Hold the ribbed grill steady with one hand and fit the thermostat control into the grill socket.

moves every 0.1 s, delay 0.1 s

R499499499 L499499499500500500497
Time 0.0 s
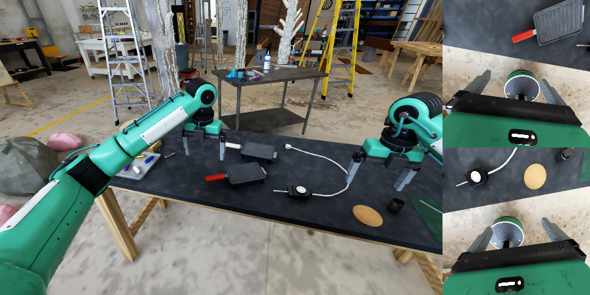C534 R607601347501600500597499474110e644580268 L489603384499600500597501474110e417586339

R498501501500503500500e498496504 L500501500500502500500
R495504505500506500494e498493505 L501504502500505500493e501496501
R490510512500513500500e495490509 L503509506500510500500e499490502
R485516519500521500495e491489515 L504514510500515500491e499484503
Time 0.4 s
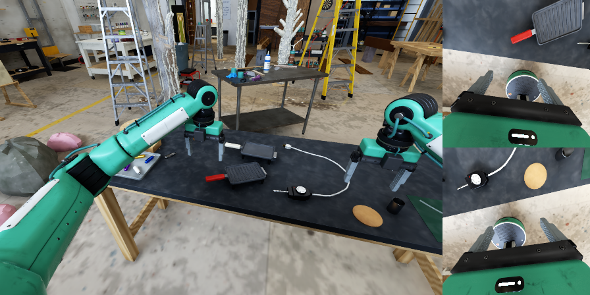C534 R606603349501600500595499467104e644579269 L490605385499600500595501469100e417586339

R481520523500526500500e488486518 L506518512500518499500e500484503
R480522525500528500496e484491521 L506520514501519499492e503487503
R480521526501528500500e480501523 L506520514501520500500e508495503
R480522526501528500495 L506520513501521500492e512502503
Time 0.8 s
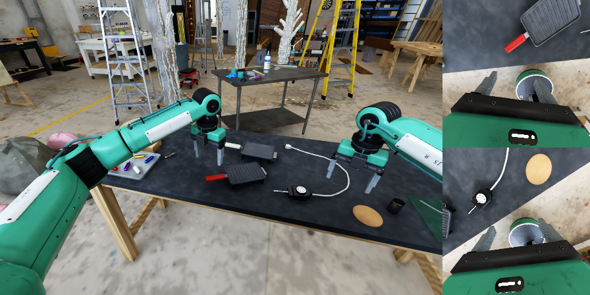C534 R598612359501600499575499433095e639574276 L492613391499600500583501444083e416579340

R480522526501528500500 L507520513500521499500e513506502
R480522526500529500496 L507520513500520499491e514506502
R480523526500529500500 L507520513501520500500e516504503
R481523526501528500496 L506520513501521500494
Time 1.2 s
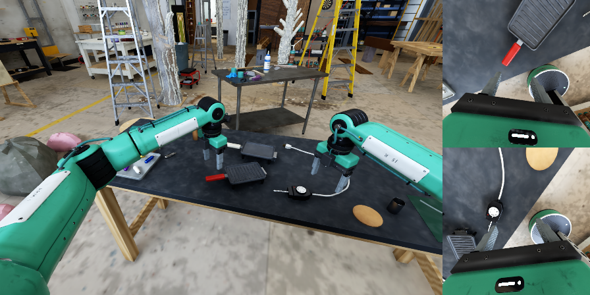C534 R590622371500600499540499408086e629577286 L496622397500600499562500421066e421581341

R482522525501527500500 L506519512501520500500
R483522522501526500500 L505518511501518500500
R483524521501522500500 L505519510500516500500
R485526519501517500500 L505521510500513500500
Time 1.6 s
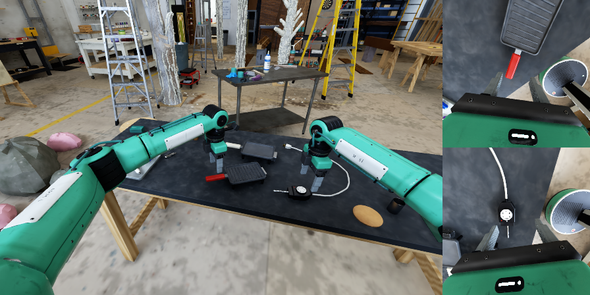C534 R582632382500600499501499400082e617581294 L498631403500600500537500407060e427583342

R488522515501512500500 L505518508501509500500
R492516509500508500500 L503512505501506500500
R496508504500505500500 L502506501
hold
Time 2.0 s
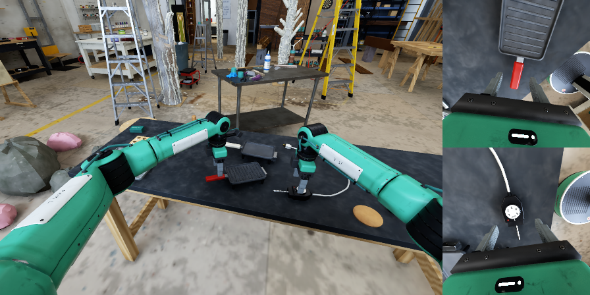C534 R578641388500600499484499401082e607585299 L500638406500600500525500403060e432585341

hold
hold
L500499499500501500500
hold
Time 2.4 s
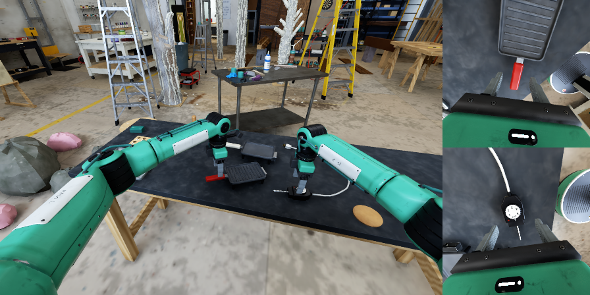C534 R578641389500600500483500402082e607585299 L500638407500600500524500403060e432585342

hold
R499498498
hold
R500498498
hold
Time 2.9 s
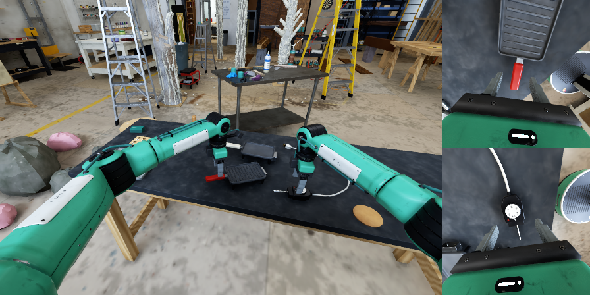C534 R578641388500600500483500401082e607585299 L500638407500600500524500403060e432585342

hold
R503498499500499500500
R506497499501497500500
R506498499
R505500499500498500500
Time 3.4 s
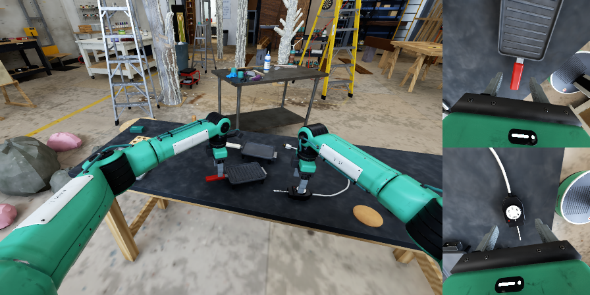C534 R579641389500600500485500401082e608585299 L500638407500600500524500403060e432585342

R504501499
hold
hold
hold
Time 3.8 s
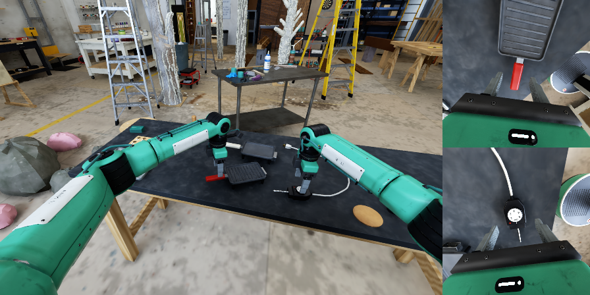C534 R580641389500600500487500401082e608585299 L500638407500600500524500403060e432585342

R500510499 L501510498
R500521499 L502521498500499500500
R500526499 L502526498
R500524499 L501523499
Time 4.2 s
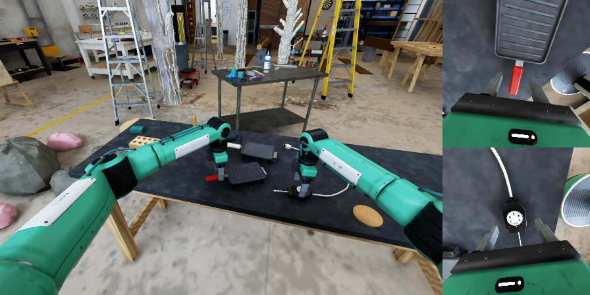C534 R581647389500600500487500401082e607587299 L501645406500600500525500403060e433588341

R500520499 L500520498
R500515499 L500514498
R500508498 L500508499
R500503498 L500503499
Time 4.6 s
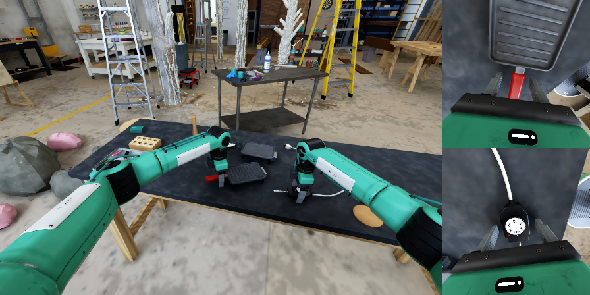C534 R581656389500600500487500401082e605591299 L501653406500600500525500403060e434592340

hold
hold
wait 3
L500497498
hold
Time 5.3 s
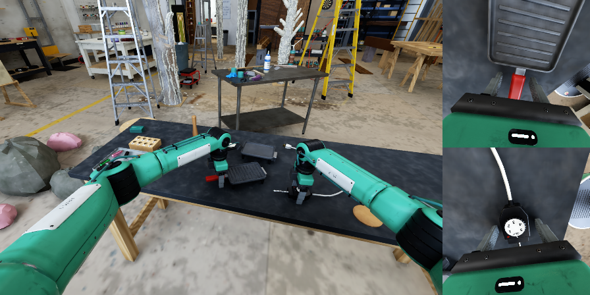C534 R581656389500600500487500401082e605591299 L501653406500600500525500403060e435593340

hold
hold
R500498499500500500460 L500499498500500500460
R500498499500500500460 L500499498500500500460
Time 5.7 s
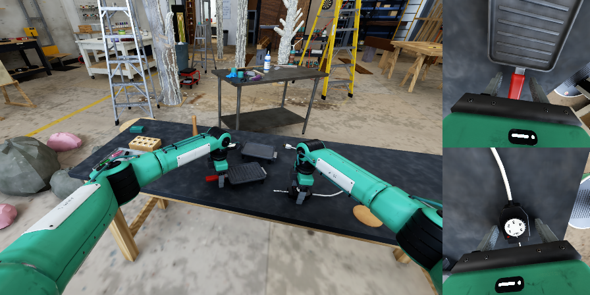C534 R581656389500600500487500401078e605591299 L501653406500600500525500403060e434592340

R500499498500500500460 L499499498501500500460
R500499498500500500490 L499499499501500500468
R500499498500500500490
R500499499500500500490 L500499499500500500500
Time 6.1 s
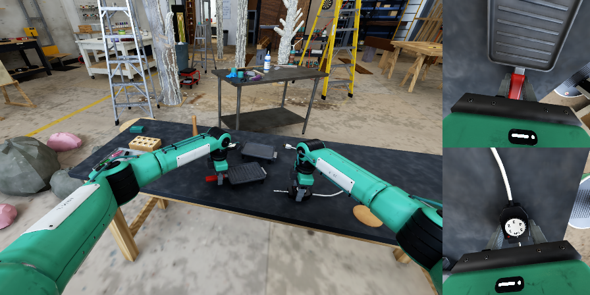C534 R581656389500600500487500401054e605591299 L501653406500600500525500403025e434593340

hold
hold
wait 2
L499498499500502500500
L497498500500505500500
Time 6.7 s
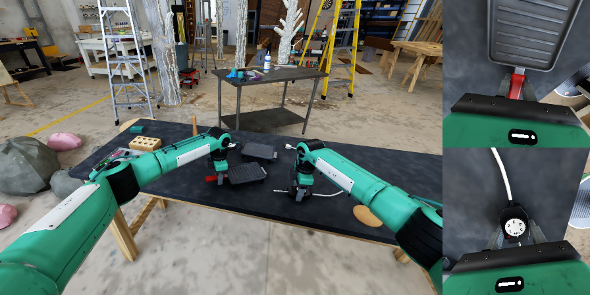C534 R581656389500600500487500401054e605591299 L501653406500600500524500403025e434593340

R500499498 L495499501500510500500
L495499501500514500500e502496501
L494499501500516500500e501495501
L495499502500518499500
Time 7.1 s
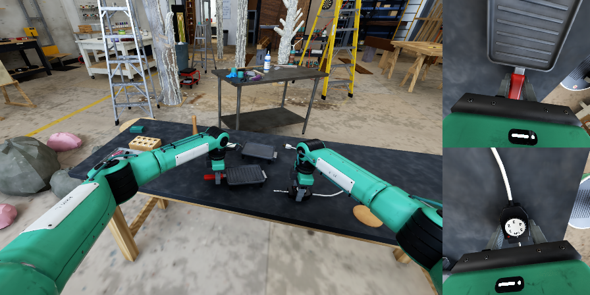C534 R581656389500600500487500401054e605591299 L499653407500600500508500400025e433592340

L495499502500517499500
L497498502501514500500
L498499501501511500500
L499499500500507500500
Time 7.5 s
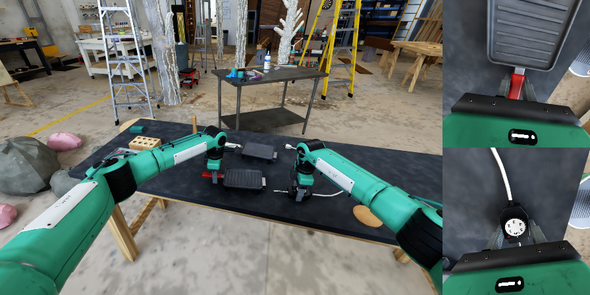C534 R581656389500600500487500401054e605591299 L497653408500600500484500401025e433591340

L499499500501503500500
L500499499
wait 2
R500496499
R498493500
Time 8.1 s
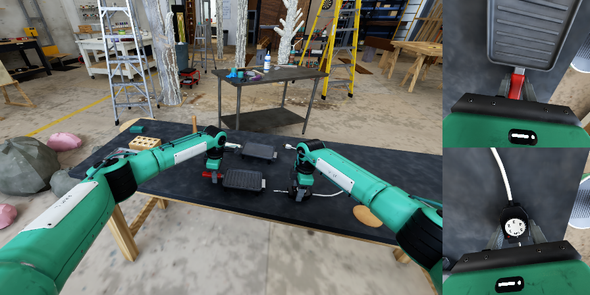C534 R581656389500600500487500401054e605591299 L497653409500600500480500402025e433591340

R491493506500503500500
R485496510500507500500
R482498509
R485498504
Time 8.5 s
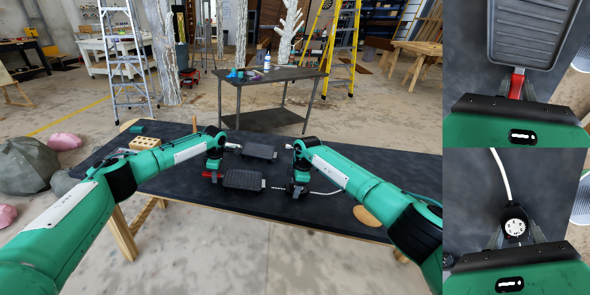C534 R577654392500600499482499402054e600590301 L497653409500600500480500402025e433591340

R489498501
R492498500
R495499500
R497499499
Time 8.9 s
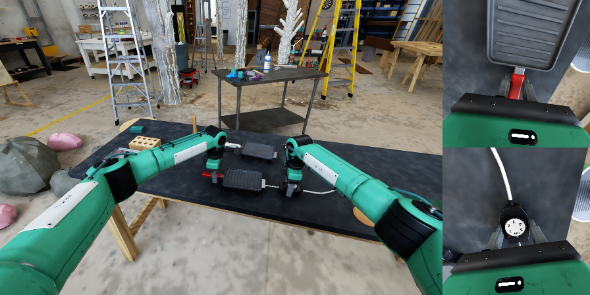C534 R572654394500600500481500402054e595589303 L497653409500600500480500402025e433591340

hold
R500498498
hold
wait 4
R500498497
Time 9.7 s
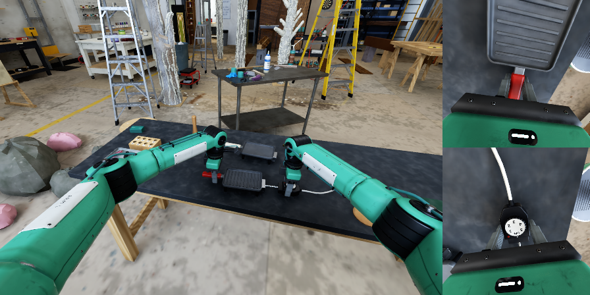C534 R571654394500600500481500402054e595589303 L497653409500600500480500402025e433591340

hold
hold
hold
R498498500
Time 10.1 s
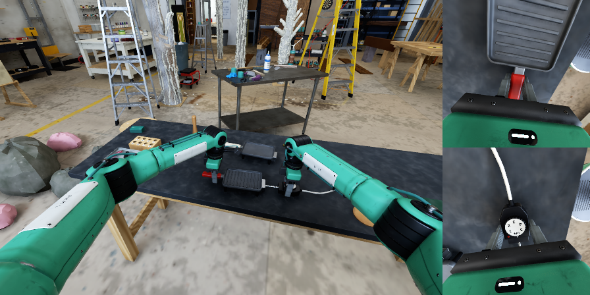C534 R571654394500600500481500402054e595590303 L497653409500600500480500402025e433591340

R496498501
R494498501
R493498500
R493498500
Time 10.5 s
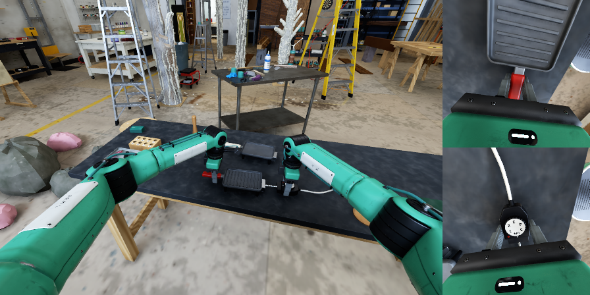C534 R570654394500600500481500402054e593589304 L497653409500600500480500402025e433591340

R494498499
hold
R499499498
hold
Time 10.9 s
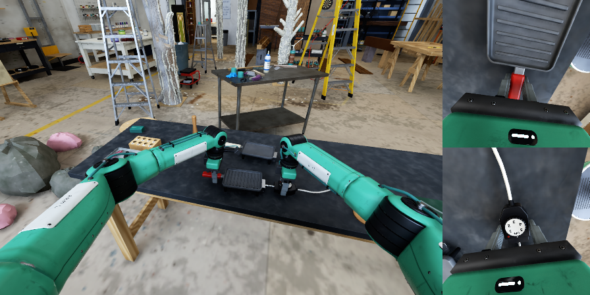C534 R567654395500600500481500402054e592589304 L497653409500600500480500402025e433591340

hold
R498498499
R495498500
R492498500
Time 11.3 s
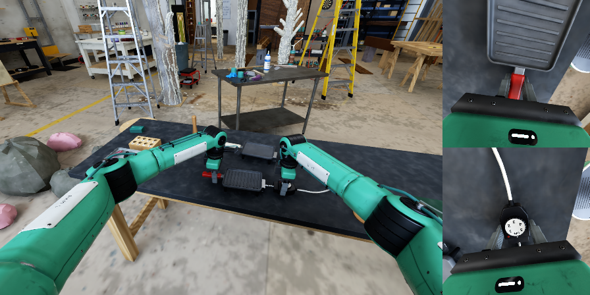C534 R567654395500600500481500402054e591589305 L497653409500600500480500402025e433591340

R491499500 L502499498
R490499500 L503499498
R490498500 L504499498
R488499500 L506499498
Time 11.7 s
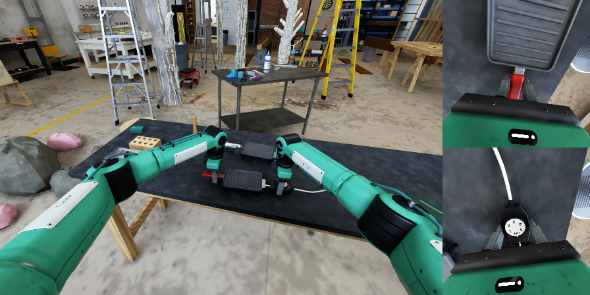C534 R563654396500600500481500402054e588589306 L497653409500600500480500402025e433591340

R486499501 L507499497
R486499501 L508499497
R483499501
R480499501
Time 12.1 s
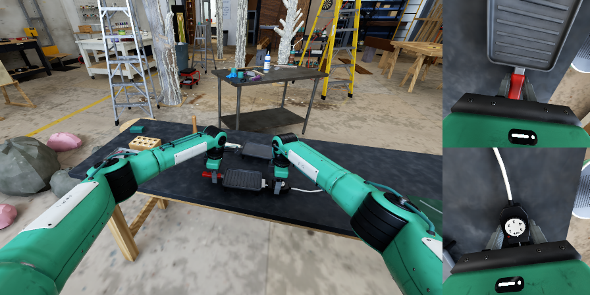C534 R561654397502600499480500402054e584588307 L497653409499600500481500402025e433591341

R478499501 L510499496
R479499501
R480499500
R482499500
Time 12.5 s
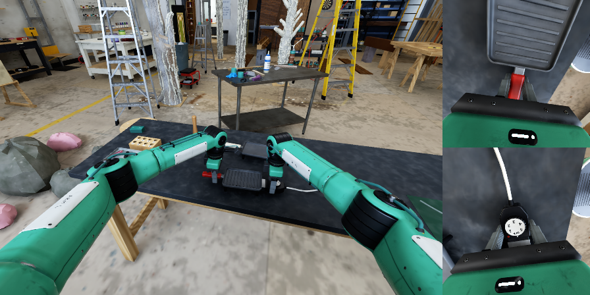C534 R556654398502600499481500402054e580588308 L497653409499600500481500402025e434591341

R484499500
R487499499
R487499499501501502500
hold
hold
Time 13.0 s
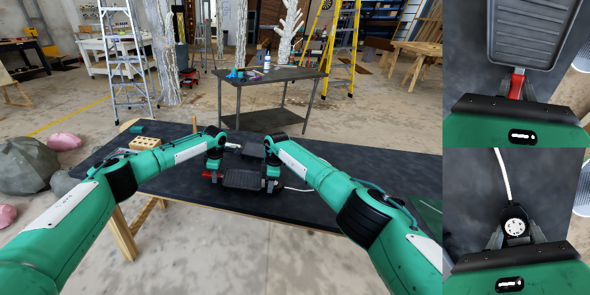C534 R555654398502600499480500402054e577587309 L497653409499600500481500402025e433591341

R490499498 L509499496
R493499497 L508499497
R496499497 L506499497
R499499496 L504499497500501499500
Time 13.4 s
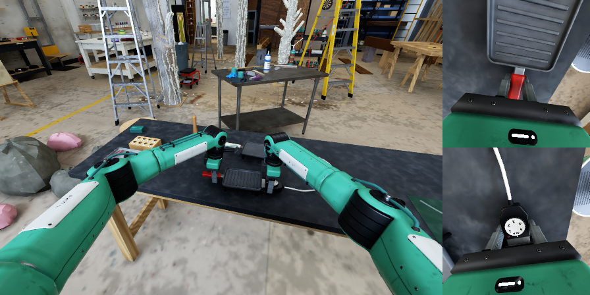C534 R555654398502600500480500402054e578587308 L497653409499600500480500402025e433591340

R502499496 L502499497
R504499496 L501499498
L500499498
hold
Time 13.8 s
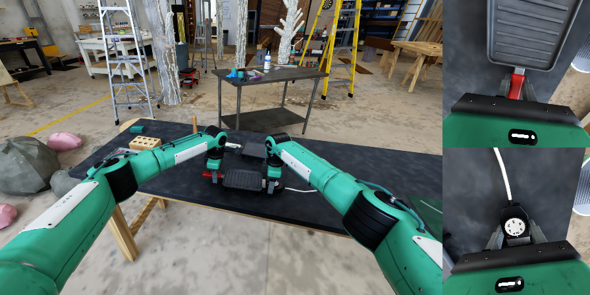C534 R555654397501600500480500402054e580588307 L498653409499600500480500402025e433591340

hold
hold
R502499498500499501526 L500499499500501499525
hold
hold
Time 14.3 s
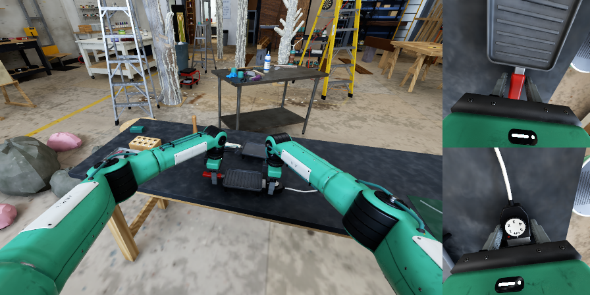C534 R555654398501600500480500402073e580588308 L498653409500600500480500402049e433591340

hold
R500498497 L500497498
R500493497 L500493498
R501486498 L500486499
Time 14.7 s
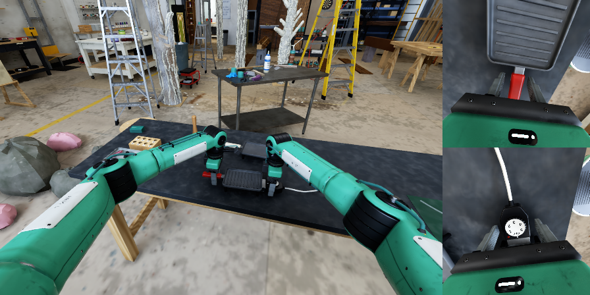C534 R555654397500600500481500402080e581588307 L498653408500600500479500402050e433591340

R502476498 L500475499
R503466497 L499466499
R507459496 L495460499e496479504
R510457496 L491457500e495478504
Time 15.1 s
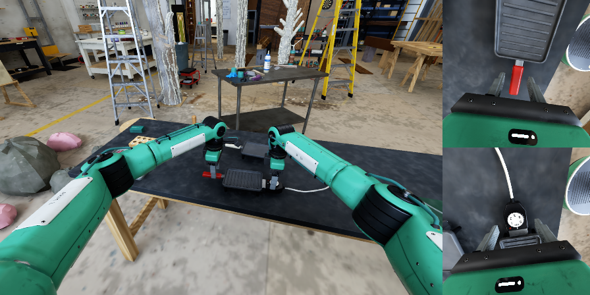C534 R556643397500600500480500402080e584584308 L497642409500600500479500402050e431587341

R513456496e508484501 L487456502
R514459496 L487459502
R512470496 L490469501
R508480497 L493480500
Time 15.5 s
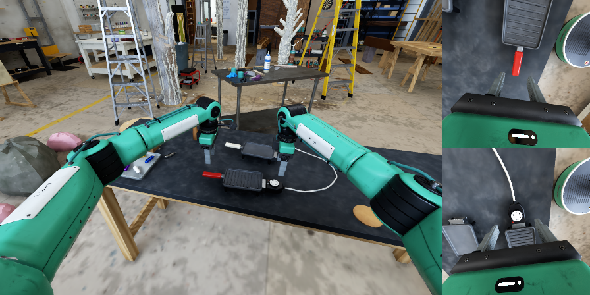C534 R561625396500600500480500402080e591577307 L492624410500600500479500402050e427578342

R504491497 L497491499
R501497498
L500499498
hold
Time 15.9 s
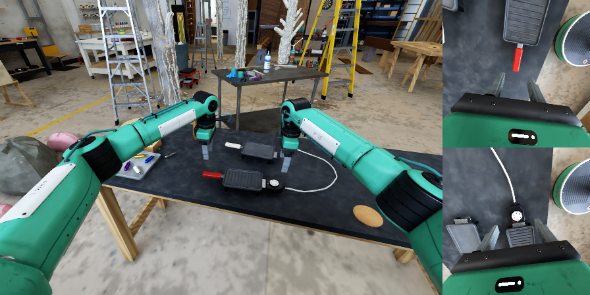C534 R563622396500600500480500402080e593574307 L490620410500600500479500402050e425576342

hold
hold
hold
hold
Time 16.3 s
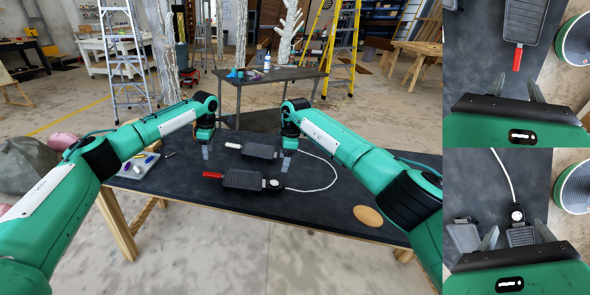C534 R563622396500600500480500402080e593574307 L490620410500600500479500402050e425576342

hold
hold
hold
hold
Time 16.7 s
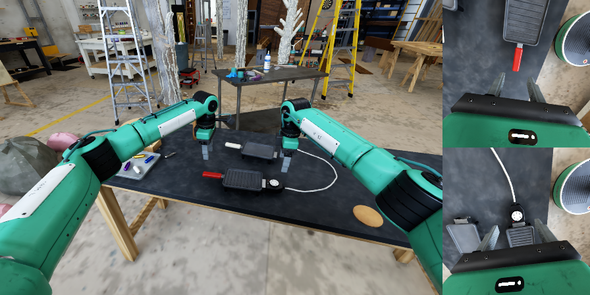C534 R563622396500600500480500402080e593574307 L490620410500600500479500402050e425576342

done
